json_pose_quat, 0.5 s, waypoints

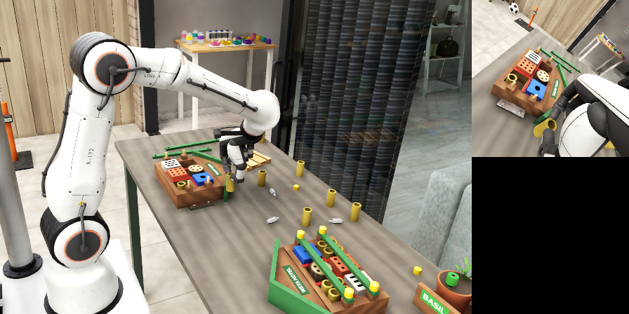R 524 189 110, 0 -1 -100, 9 100 -1, 8, tips 24 45 154, 25 85 156, 9 64 89, -14 60 80, -31 60 73. Base. Camera 16 -785 720, 42 79 -44, 89 -45 4
{"arm": {"position": [0.524, 0.189, 0.110], "rotation": [0.002, 0.045, 0.999, -0.006], "gripper": 0.008, "thumb": [0.024, 0.045, 0.154], "index": [0.025, 0.085, 0.156], "middle": [0.009, 0.064, 0.089], "ring": [-0.014, 0.060, 0.080], "little": [-0.031, 0.060, 0.073]}, "base": [0.000, 0.000, 0.000]}

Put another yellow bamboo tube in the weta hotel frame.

{"arm": {"position": [0.461, 0.281, 0.159], "rotation": [0.004, -0.196, 0.981, -0.004], "gripper": 0.000, "thumb": [0.025, 0.052, 0.151], "index": [0.026, 0.078, 0.153], "middle": [0.009, 0.063, 0.090]}}
